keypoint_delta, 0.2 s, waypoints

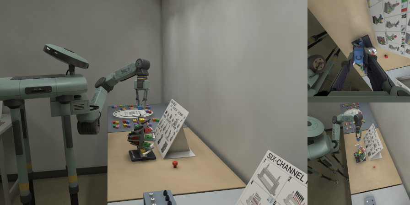R -85 345 1624, -7 97 -23, 96 0 -26, 23. Base. Camera 1478, 0 20 98, 100 2 0

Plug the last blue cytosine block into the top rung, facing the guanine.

R489492453538500490495500514 B500500500
